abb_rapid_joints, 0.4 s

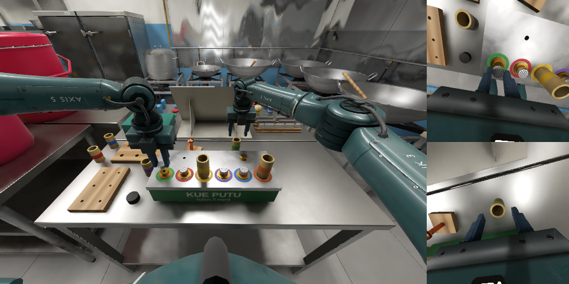R joints 94 9 -96 44 -87 83 -145, 640 -101 108, 11 0 -99, 0 -100 0, 58. L joints 116 42 -110 112 -74 81 -115, 416 164 152, 1 0 -100, 0 -100 0, 25. Torso joints 308. Base. Head 1 38. Camera 116 1 468, 79 1 -62, 1 -100 0
T_ROB_R: MoveAbsJ [93.6,8.6,-96.4,43.7,-87.2,83.3,-144.9], vmax, fine, tool0;
T_ROB_R: g_MoveTo 58.1;
T_ROB_L: MoveAbsJ [115.7,42.5,-110.2,112.2,-74.1,81.0,-114.9], vmax, fine, tool0;
T_ROB_L: g_MoveTo 24.9;
Set_torso [307.7];
Set_base [0.0,0.0,0.0];
Set_head [0.7,38.1];

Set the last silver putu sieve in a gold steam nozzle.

T_ROB_L: MoveAbsJ [114.8,42.5,-110.7,112.5,-75.2,80.2,-114.6], vmax, fine, tool0;
T_ROB_L: g_MoveTo 0.0;
